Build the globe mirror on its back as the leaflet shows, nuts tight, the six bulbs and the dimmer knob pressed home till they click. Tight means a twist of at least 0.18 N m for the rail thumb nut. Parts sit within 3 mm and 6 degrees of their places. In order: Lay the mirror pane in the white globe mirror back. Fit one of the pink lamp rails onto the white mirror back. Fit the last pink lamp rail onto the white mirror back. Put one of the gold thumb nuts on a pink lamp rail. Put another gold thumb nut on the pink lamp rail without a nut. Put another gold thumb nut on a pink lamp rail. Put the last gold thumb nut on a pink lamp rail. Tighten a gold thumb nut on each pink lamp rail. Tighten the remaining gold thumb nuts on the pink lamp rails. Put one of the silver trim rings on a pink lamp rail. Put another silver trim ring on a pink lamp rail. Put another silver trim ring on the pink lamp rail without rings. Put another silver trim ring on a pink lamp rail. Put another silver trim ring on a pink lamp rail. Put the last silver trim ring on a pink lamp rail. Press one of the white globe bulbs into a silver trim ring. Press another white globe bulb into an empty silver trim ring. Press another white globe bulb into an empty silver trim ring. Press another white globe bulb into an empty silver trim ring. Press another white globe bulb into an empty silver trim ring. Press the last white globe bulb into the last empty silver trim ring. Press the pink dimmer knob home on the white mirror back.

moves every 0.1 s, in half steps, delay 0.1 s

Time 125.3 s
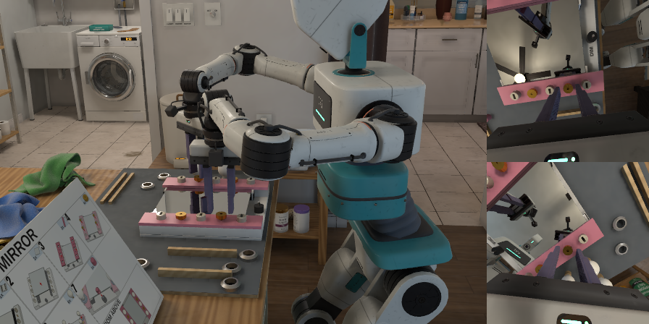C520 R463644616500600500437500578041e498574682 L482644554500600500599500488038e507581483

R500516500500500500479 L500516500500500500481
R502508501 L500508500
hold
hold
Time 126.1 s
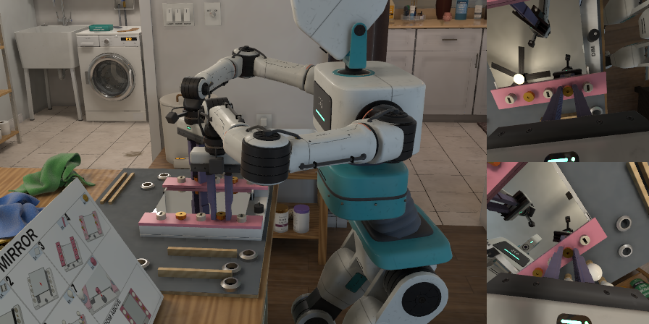C520 R463648616500600500437500578025e498576682 L482648554500600500599500488025e507583483

R500500500500588500500 L500500500500588500500
R500500500500608500500e501490498 L499500502500608500500
R500500500500610500500 L497500501500610500500
R500500500500610500500 L497500501502610501500e501502498
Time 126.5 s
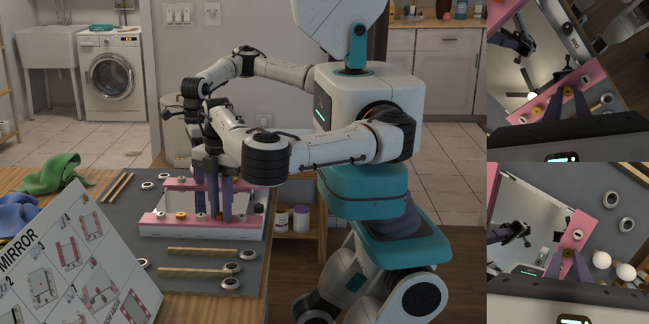C520 R464648616500600500487500599025e498575682 L482648554500600500578500438025e507584483

R500500500500612500500 L497500501502610501500
R500500500500612500500e501488498 L497500501500612500500
R499500502500610500500 L497500501502612501500
R499500502500610500500 L497500501502610501500
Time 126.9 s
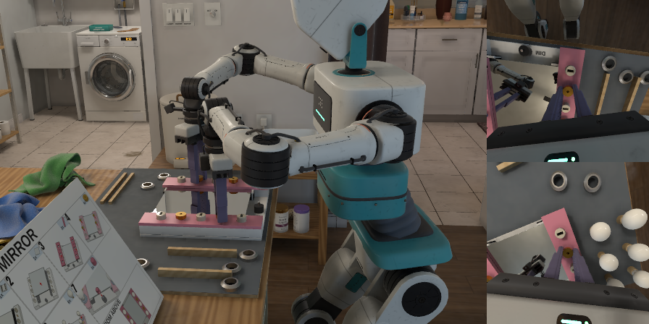C520 R463648615500600500566500575025e498573682 L482648554501600500506500400025e507585483

R499500502500612500500 L497500501501610503500e501500498
R501500503500612500500e502486497 L498500503502612501500
R501500503500610500500 L498500503502612501500
R501500503500610500500 L498500503502610501500
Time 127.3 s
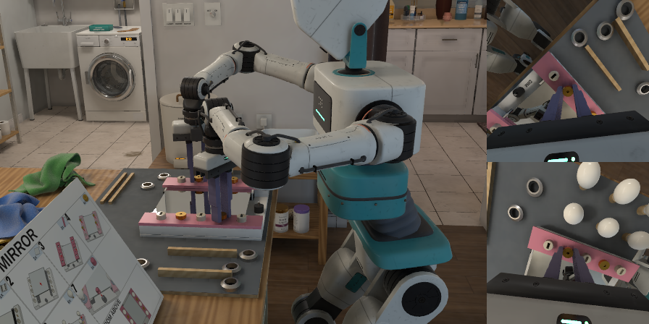C520 R463648615500600500600500501025e498571681 L482648554501600500429500429025e507586483

R502500501500612500500 L498500503502610501500e501496498
R502500501500612500500 L498500503502612501500
R502500501500610500500 L498500503502612501500
R502500501500610500500e502486497 L498502503502610501500
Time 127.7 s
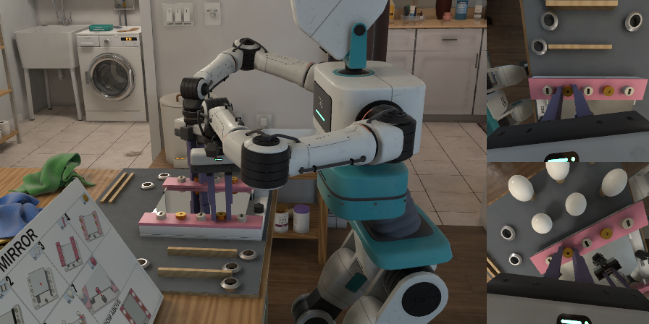C520 R463648615500600500567500426025e499569681 L482648554500600500400500506025e507586483

R502500501500610500500 L500502504502610501500
R502500501500610500500 L501502503502612501500
R502500501500612500500e503484495 L501502503502612501500
R503500499500612500500 L501502503500610500500e499498502
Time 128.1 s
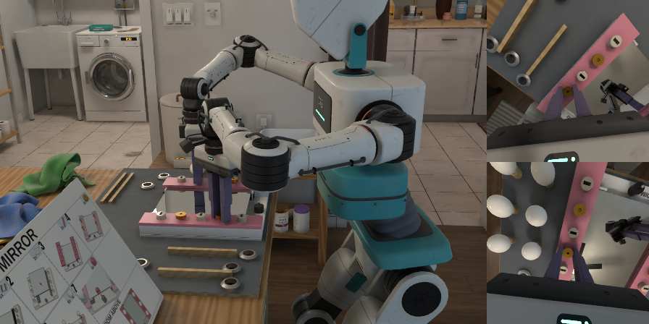C520 R463648616500600500490500401025e499567680 L482648554500600500438500578025e507587483

R503500499500610500500 L501502503500610500500
R503502499500610500500 L501502503503612499500
R503502499500610500500 L501502503503612499500
R503502499500610500500 L501502503500612500500e498500499
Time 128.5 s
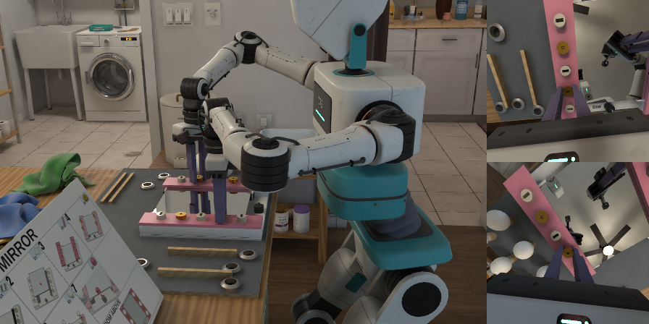C520 R463648616500600500419500442025e499564679 L482648554500600500517500599025e507587483

R503502499498604499510 L501502503500604500510
R501502498498566499507e503486495 L500502500500566500507
R501500498500526500500 L500502500500526500500
hold
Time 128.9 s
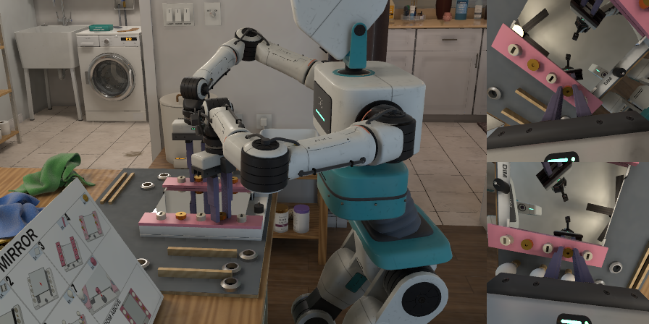C520 R463648616500600500400500508025e500561678 L482648554500600500577500564025e507587483

hold
L500500500
hold
hold
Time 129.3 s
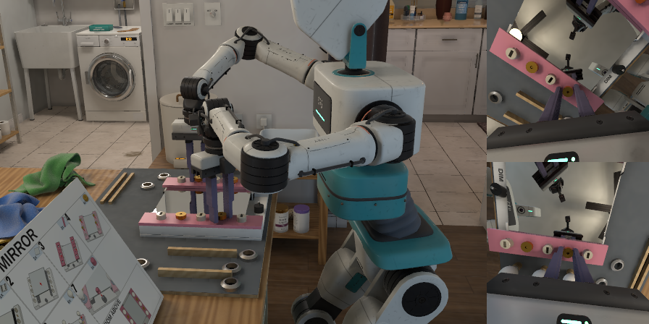C520 R463648616500600500401500510025e500560678 L482648554500600500578500562032e507588483

hold
hold
R500500500500454500500 L500500500500454500500
R500500500500406500500e498510503 L500500500500406500500e501496498
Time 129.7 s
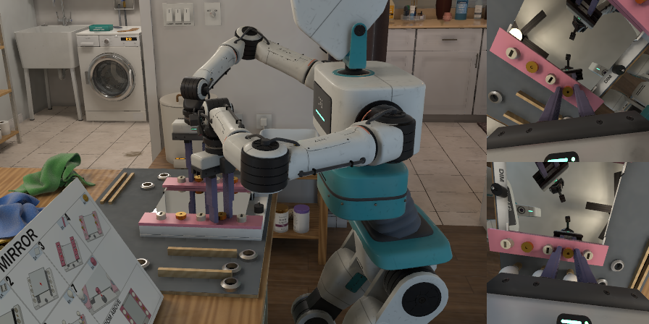C520 R464648615500600500400500505032e500560678 L482648554500600500575500566032e507588483

R499502502500390500500 L500500500500390500500
R500500500500390500500 L500500500500390500500
R500500500500390500500 L500500500500390500500
R500500500500390500500e498510503 L500500500500388500500e501494498
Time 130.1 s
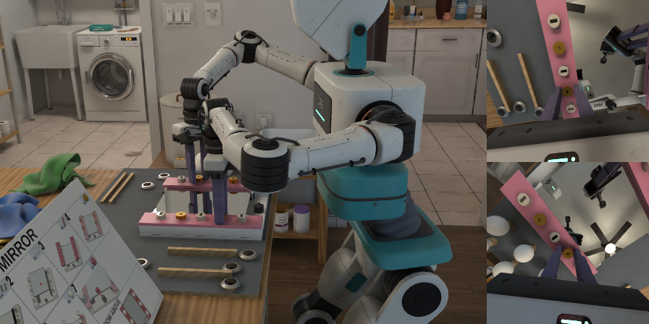C520 R464648615500600500428500430032e499563679 L482648554500600500503500600032e507587483

R500500500500390500500 L500500500500388500500
R500500500500388500500 L500500500500390500500
R500502500500388500500 L500500500500390500500
R500500500500390500500e498512503 L500500500500388500500e501494498
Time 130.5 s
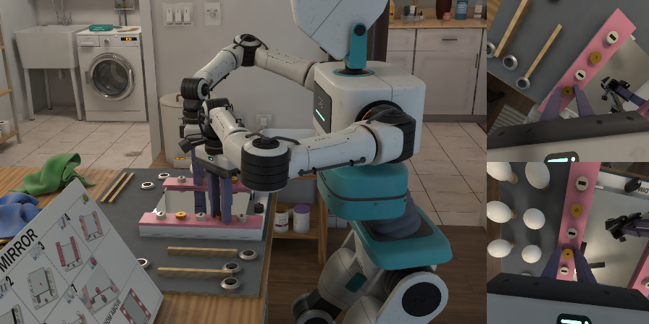C520 R463648615500600500505500400032e499566680 L482648554500600500427500569032e507587483

R500500500500390500500 L500500500500388500500
R499500502500390500500 L500500500500390500500
R500500500500390500500 L500500500500390500500
R500500500500388500500e499508502 L500500500500390500500e500494500
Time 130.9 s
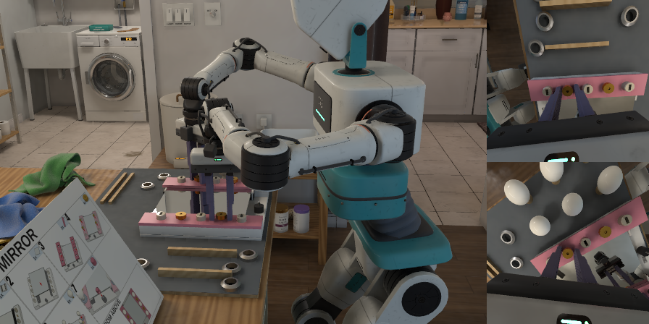C520 R463649616500600500577500437032e499569681 L482648554500600500400500491032e507586483

R500500500500388500500 L500500500501390498500
R500500500500390500500 L500500500501388498500
R500500500501390498500 L500500500500388500500
R500500500501390498500e498506499 L502500501500390500500e500494500
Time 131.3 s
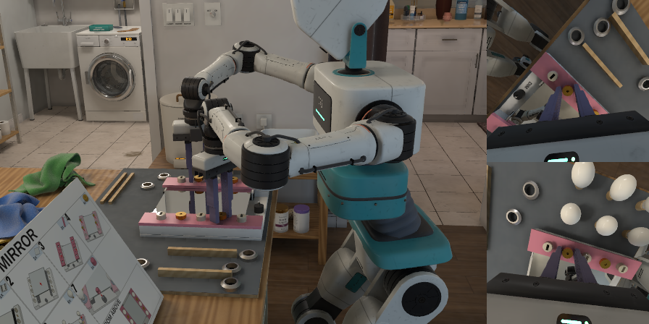C520 R463648616500600500599500516032e498572682 L482648554500600500441500419032e507586483

R500502500500390500500 L502500501500390500500
R500500500500388500500 L500500500500390500500
R500500500500388500500 L500500500500390500500
R500500500500390500500e500504500 L500500500501388498500e498494499
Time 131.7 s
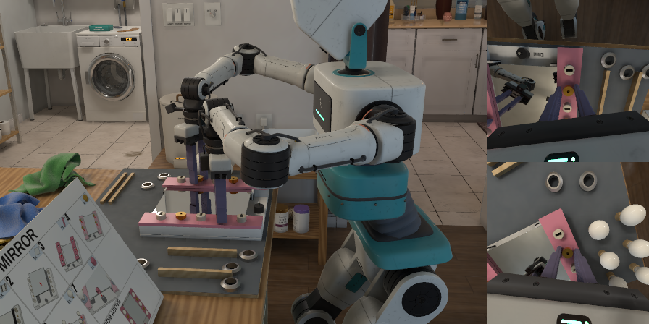C520 R463648616500600500554500584032e498574682 L482648554500600500520500402032e507585483

R500500500500390500500 L500500500501388498500
R500500500500390500500 L498500499500390500500
R500500500500390500500 L500500500500390500500
R500500500500396500488e498502499 L500500500500396500488e503494499
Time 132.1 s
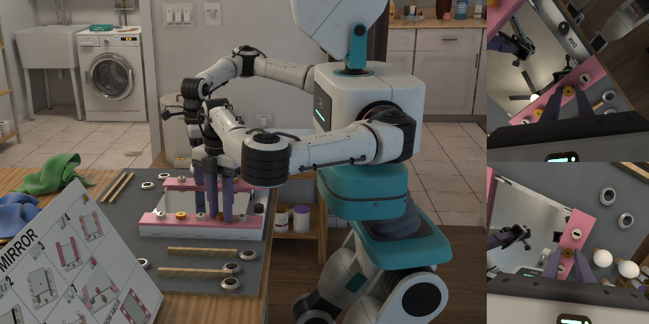C520 R463649616500600500473500596032e498576682 L482648554500600500587500450032e507585483

R500500500500434500500 L500500500500434500500
R500500500500474500500 L500500500500474500500
hold
hold
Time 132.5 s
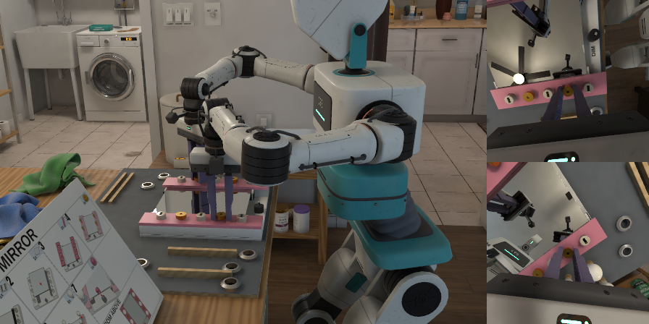C520 R463648616500600500437500578025e498576682 L482648554500600500599500489025e507584483

L500500500500500500492
R500500500500500500492
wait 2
R500500500500546500500 L499500502500548500500
R500502500500594500500 L499500502500594500500
R500502500500610500500 L499500502502610501500
R500502500500610500500e500488496 L499500502500612500500e499500497
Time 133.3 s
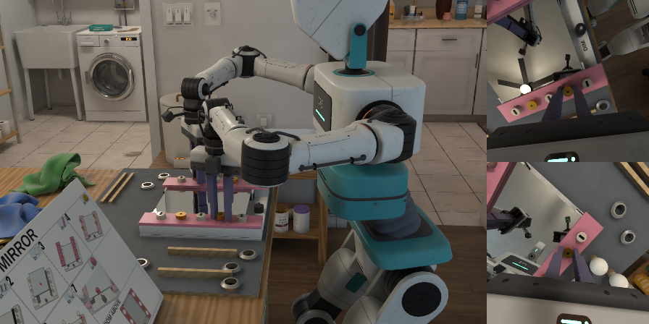C520 R463648616500600500467500594025e498576682 L482648554500600500590500456025e507585483

R500502500500610500500 L497500501500612500500
R500502500500610500500 L497500501502610501500
R500502500500612500500 L497500501502610501500
R500502500500612500500e501490498 L497500501502610501500e500498500
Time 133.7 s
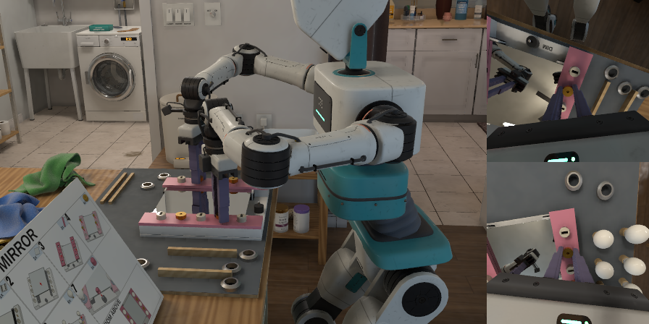C520 R463648615499600500548500588025e498574682 L482648554500600500527500404025e507585483

R500502500500610500500 L497500501502610501500
R502502501500610500500 L499500502502612501500
R502502501500612500500e501492498 L498500503502612501500
R502502501500612500500 L498502503502610501500
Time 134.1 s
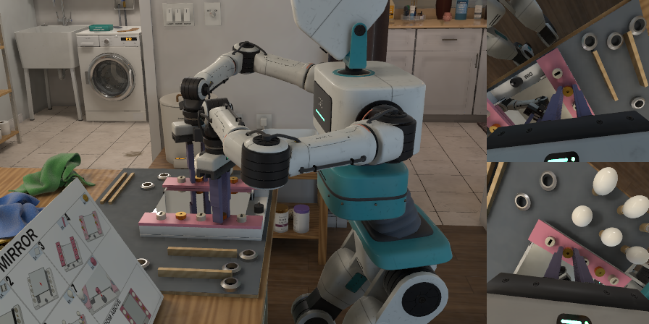C520 R463648615500600500598500522025e498572681 L482648554500600500446500416025e507586483

R502502501500610500500 L498502503502610501500e500502500
R502502501500610500500 L498502503502612501500
R502502501500610500500e503486499 L498502503502612501500
R502502501500612500500 L498502503502610501500
